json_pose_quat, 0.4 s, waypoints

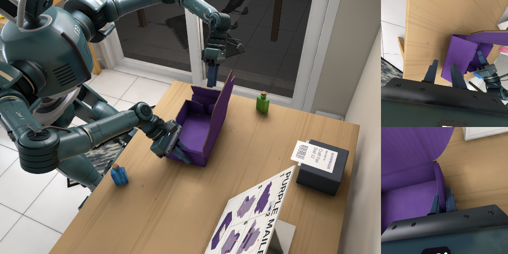R 550 -105 28, 67 1 -74, 2 -100 0, 9. L 527 182 89, 4 -57 -82, 3 -82 57, 32. Base. Camera 854 -636 852, -31 59 -74, 92 38 -9
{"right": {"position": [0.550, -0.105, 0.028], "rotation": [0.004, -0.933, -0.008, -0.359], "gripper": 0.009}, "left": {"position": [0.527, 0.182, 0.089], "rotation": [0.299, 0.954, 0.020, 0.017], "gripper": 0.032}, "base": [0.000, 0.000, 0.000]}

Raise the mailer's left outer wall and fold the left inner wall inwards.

{"right": {"position": [0.550, -0.105, 0.014], "rotation": [-0.001, -0.927, -0.004, -0.374], "gripper": 0.007}, "left": {"position": [0.535, 0.135, 0.071], "rotation": [0.370, 0.920, 0.059, 0.114], "gripper": 0.035}}
